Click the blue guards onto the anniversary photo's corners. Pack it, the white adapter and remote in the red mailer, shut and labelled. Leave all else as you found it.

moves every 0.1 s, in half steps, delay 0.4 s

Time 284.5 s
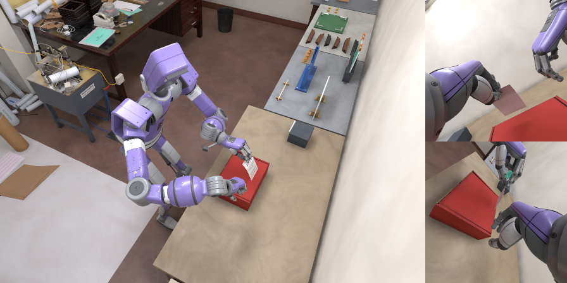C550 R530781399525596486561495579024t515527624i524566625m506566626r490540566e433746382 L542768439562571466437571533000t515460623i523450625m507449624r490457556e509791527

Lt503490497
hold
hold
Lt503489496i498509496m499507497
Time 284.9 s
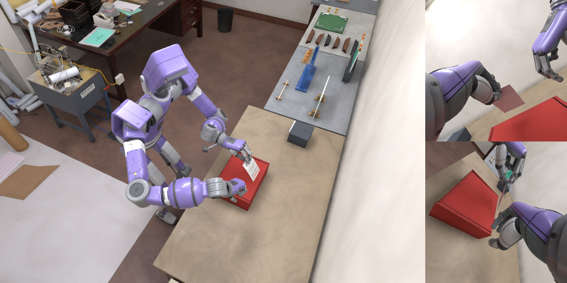C550 R530781398525596487561495579024t515527624i524566625m506566626r490540566e433746382 L542769438562571466437571533000t515460623i523450625m507449624r490457556e509791526

hold
hold
hold
hold
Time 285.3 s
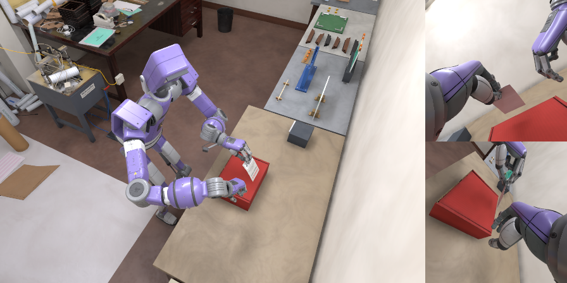C550 R530781398525596487561495579024t515527624i524566625m506566626r490540566e433746382 L542769438562571466437571533000t515460623i523450625m507449624r490457556e509791526

L500502500
L498518500
L496534501
L494544503
R503502504 L490546504
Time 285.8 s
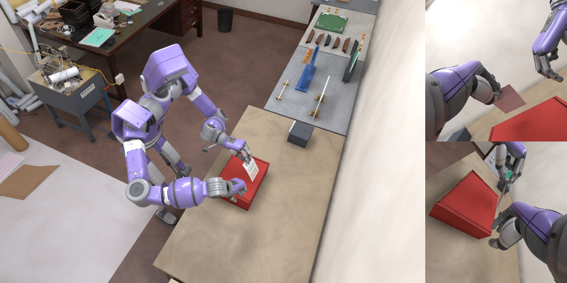C550 R530781398525596487561495579024t515527624i524566625m506566626r490540566e433746382 L542769438562571466437571533000t515461623i523450625m507449624r490457556e509791526

R512508522503500504500 L483544507
R526516546503500508500 L478540512e486516525
R540524570506500511500 L476538514
R552530589506500513500 L476540514
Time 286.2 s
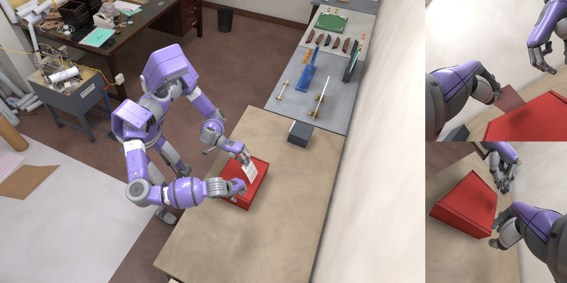C550 R530781398525596487561495579024t515527624i524566625m506566626r490540566e433746382 L541777438562571466437571533000t515461623i523450625m507449624r490457556e506794530

R557534596507500515500 L476542512502502500500
R557532596506500513500e580508539 L478540512
R549532585506500511500 L483540509500500500500t502488496i498508497
R538528567506500509500 L487536506
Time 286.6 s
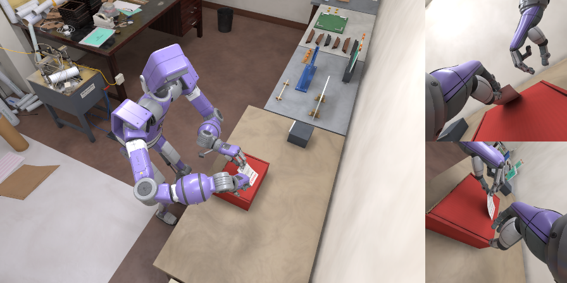C550 R537786411518598491561497579024t515527624i524566625m506566626r490540566e444748385 L536785441562571466437571533000t515461623i523450625m507449624r490457556e502798534

R524528545 L494522503
R515526528502502502500 Lt502491497i499506497m499505497
R511526518 Lt501497499i500502499m500502499
R509522515 L502498498t500501500i500499500m500499500
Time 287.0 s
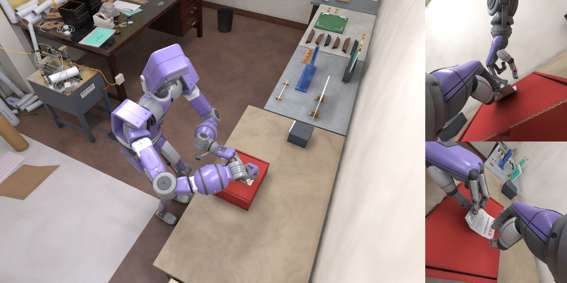C550 R547792428509599495562499579024t515527624i524566625m506566626r490540566e459750393 L533793443562571466438571533000t515461623i523450625m507449624r490457556e499801538

R503516508 L504496497i500499500m500499500
Rt501504500 L506494497t500502500i500498500m500498500
R500516500 L506494497t500503500i499497500m500497500
Rt502506499 Lt500507500i499492500m500492500r500501501
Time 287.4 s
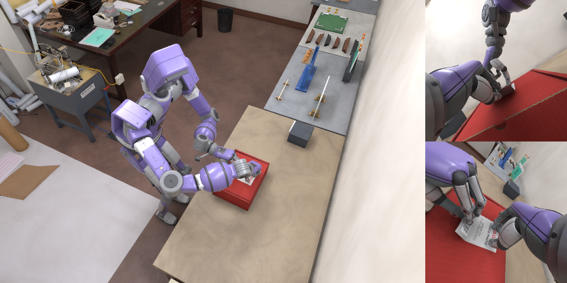C550 R549796433508600496562498578027t514524625i524566625m506566626r490540566e462752396 L532794443562571466438571533000t515462624i524449625m507449625r490457556e498801539

Rt502507499 L493496505t500512500i500487500m500488500r500501505e503498504
L480496512t501507500i501495500m500496500r500501505e497502509
Rt502508499 L470494517t501509501i501493501m500494501r500501506e491506510
Rt502509499 L467492518t500509501i500491501m500491501r500501505e489508506
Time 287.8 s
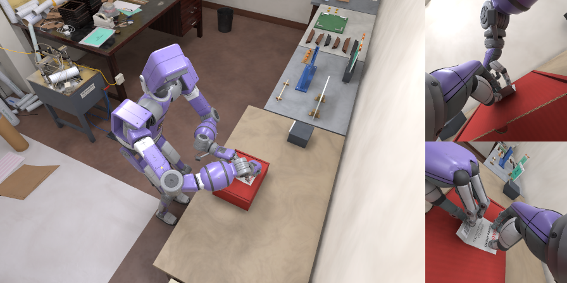C550 R549796433508600495562499578028t514523625i524566625m506566626r490540566e462752396 L533793442562571466438571534005t515465624i523446625m506445625r490458556e499801538

L470484517t500513500i500485500m500485500r500501504
Rt503510499 L476484514t500510500i500487500m500487500
Rt503510498i499500500 L487490508t500504500
Rt503511498 Li500497500
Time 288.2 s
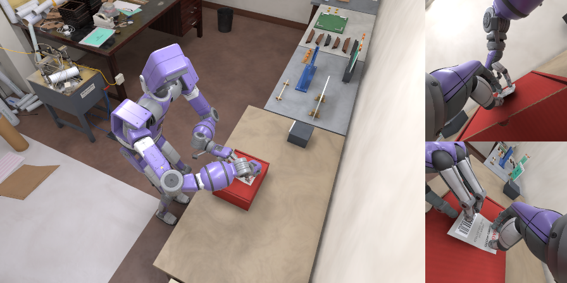C550 R549796433508600495562499578027t514524625i524566625m506566626r490540566e462752396 L527791445562571466438571534027t515477624i524435626m506435625r490459564e498801540

Rt503510498
L502500498
Rt502504499
Rt502501500i500502501
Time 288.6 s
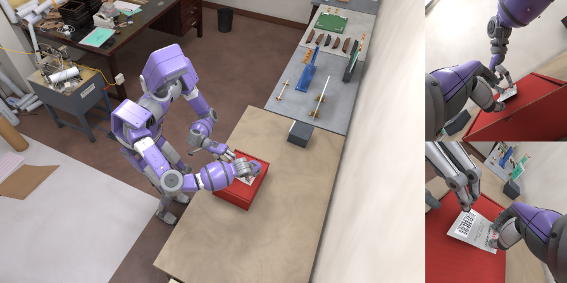C550 R549797434508600495562499578022t515529624i523566625m506566626r490540566e462752396 L524789447562571466438571534048t515485624i524422626m507422625r490460566e496802540

Rt501500501
Rt501499501i501503502
R500514498t501498501
Rt501496501 L504502499
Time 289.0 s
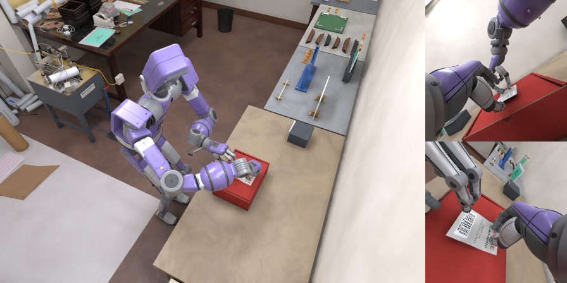C550 R549797434508600496562498578017t516533623i523565625m506566626r490540566e462752396 L524789447562571466438571534048t515485624i524422626m507422625r490460566e496802540

Rt501496501i501505501
Rt500495501
Rt500494501i500506501
Rt500493501i500507501
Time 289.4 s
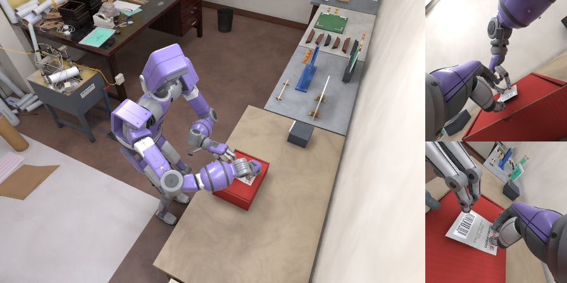C550 R550797434508600496562498578017t516532624i523564625m506566626r490540566e462752396 L524789447562571466438571534048t515485624i524422626m507422625r490460566e496802540

Rt500492501 L508496509503500504500t500505500i500495500m500495500
Rt500491501i501507501 L521488527506500509500t500506500i500494500m500494500
R494508499t499490501i501507501 L543480548509500515500
R483494507498498502500i501508502 L565476562509500519500e542474544
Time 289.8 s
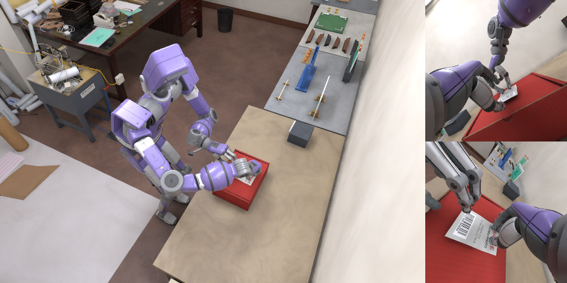C550 R550797434508600496562498578018t516532624i523564625m506566626r490540566e462752396 L524789447562571466438571533048t515485624i524422626m507422625r490460566e496802540

R470488515t499491502 L580478565509500519500e550464554
R459490521t500499500i500501500 L586482566509498515500e547460561
R461504519t501509499i499494499m500497499r500500499 L590484564508498513500t500505500i500495500m500495500e541458564
R474520513t500505500i500495499m501500500 L592484561506500513500t500511500i500489500m500489500e539454562
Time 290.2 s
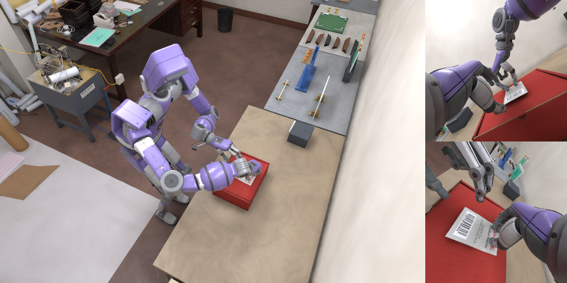C550 R547796435507600496562499579030t515523624i524571626m506566626r490540566e461752396 L534785457554579471430561537059t515490624i524416626m507416625r490460566e501799545

R491522506t500503500m500501500 L593482559507500515500t500515500i500485500m500485500e536452557
L595478559509500515500t500517499i500488500m500483500e537448550
R492504503r500500501 L591476556509500515500i500491499
R481490509 L586476554509500515500i500494499
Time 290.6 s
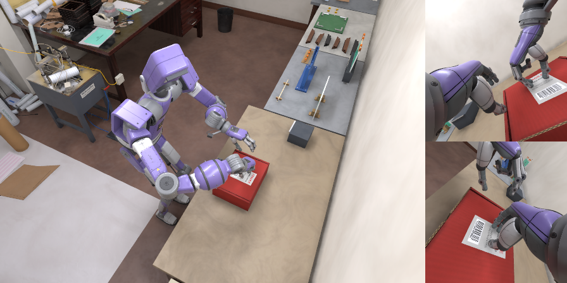C550 R541797438508600495562499579023t515528624i523567626m506565625r490540566e456753393 L549783469547585475425553540069t515495625i524411626m507411625r490460566e510791558

R468486516 L575476546506500513500
R459490521 L557480537504500510500
R463508519 L534490523503500506500
R477520510e485504493
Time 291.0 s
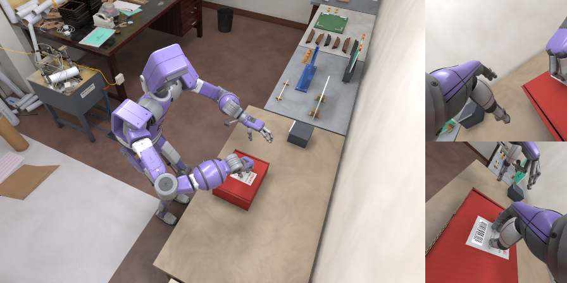C550 R540796439507600496562499579024t515527624i524566625m506567625r490540566e456753392 L568778481538591480420543543096t515511623i524396625m507394625r490460566e517781567

R491522506e493502497 L504500501
hold
R498512500
hold
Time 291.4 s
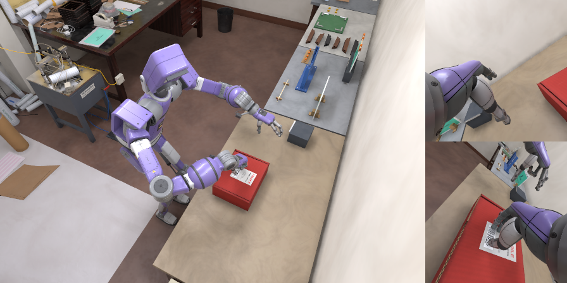C550 R533797443508600496562499579024t515527624i524566625m506567625r490540566e451753390 L576775486533593482418537544096t515512623i524396625m507394625r490460566e520776569

hold
Rt502501500
Ri500501500
hold
R500508498t502498500i500504500m500503500
R499488492t503491500i500510500m500508500
R497462482502502500500t503483500i500518500m500513500
R493436461503514495500t501480500i500520500m500516500
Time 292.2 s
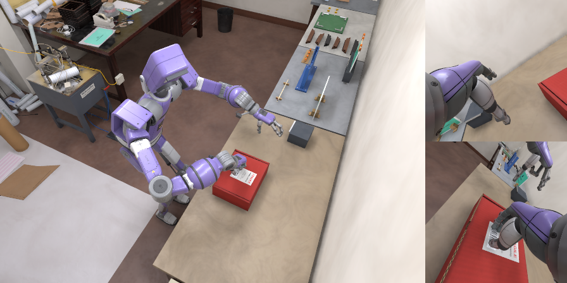C550 R532797443508600496562499579024t514527624i524566625m506567625r490540566e451752390 L576775486533593482418538544096t515512623i524396625m507394625r490460566e520776569

R487432437505530491500t499482500i500516500m500517500
R482450420506546487500t498484500i500514500m500517500
R481470410507558485500t499484500i500514500m500517500 L500500500
R481482410507562485500t500486499m500515500
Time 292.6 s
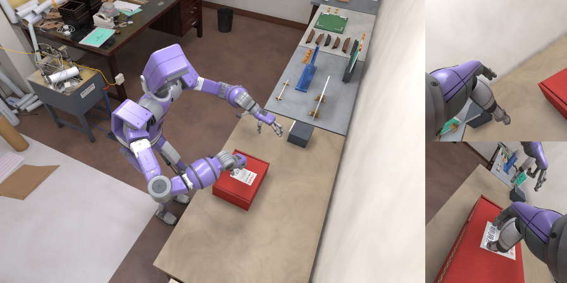C550 R532790439508600496564497576054t517512624i524583625m506580626r490540566e449750388 L576775486533593482418538544096t515512623i524396625m507394625r490460566e520776569

R481484410507564483500i500507498
R481484410507564483500
R478484408509566482500e430492492
R478484408509566482500e440490496
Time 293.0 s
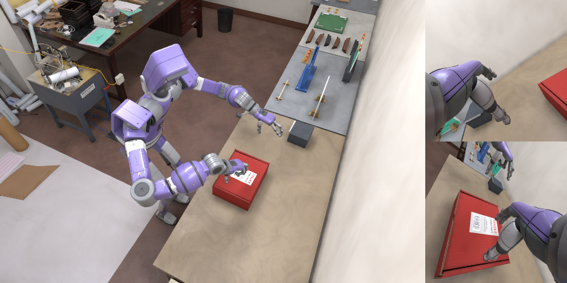C550 R528782421517598496587487547096t515491624i524602625m506602626r490540566e432747382 L576775486533593482418538544096t515512623i524396625m507394625r490460566e520776569

R481484410507564483500
R481486412507562483500
R484486418507560485500
R487488433506548487500
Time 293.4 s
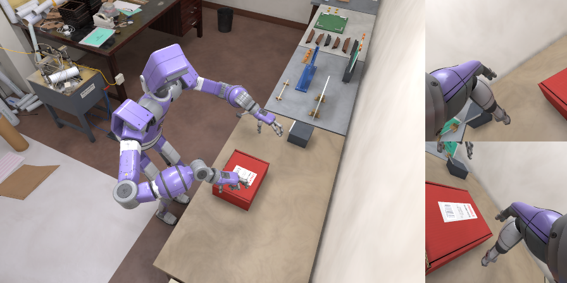C550 R524779403527596492596473503096t516488623i524601626m506606626r490540566e418745380 L576775486533593482418538544096t515512623i524396625m507394625r490460566e520776569

R490490451505536491500
R494496475501518496500
hold
hold
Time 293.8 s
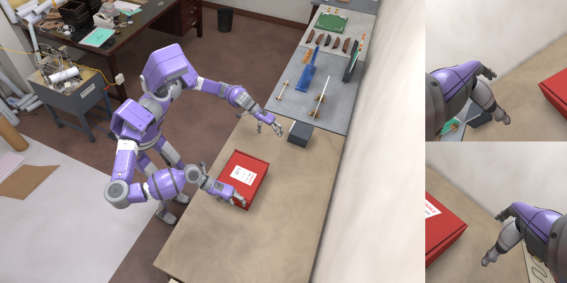C550 R521776386532593484586464464096t516488623i524601626m506606626r490540566e412746380 L576775486533593482418538544096t515512623i524396625m507394625r490460566e519776569

R502502502500500500500
hold
R500500500
hold
hold
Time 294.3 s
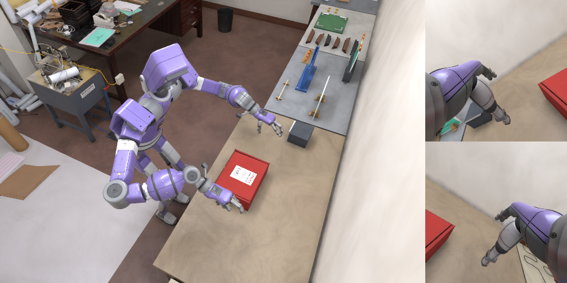C550 R520775383533593482582463456096t516488623i524601626m506606626r490540566e412746380 L576775486533593482418538544096t515512623i524396625m507394625r490460566e519776569

hold
hold
hold
hold
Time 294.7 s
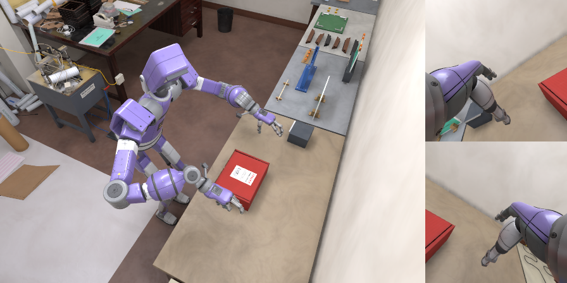C550 R520775383533593483582463456096t516488623i524601626m506606626r490540566e412746380 L576775486533593482418538544096t515512623i524396625m507394625r490460566e519776569

hold
hold
hold
hold
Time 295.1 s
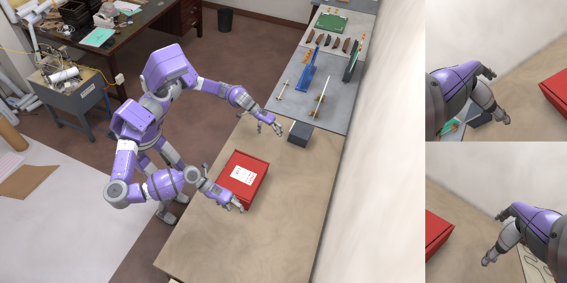C550 R520775383533593483582463456096t516488623i524601626m506606626r490540566e412746380 L576775486533593482418538544096t515512623i524396625m507394625r490460566e519776569

hold
hold
hold
hold
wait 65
done
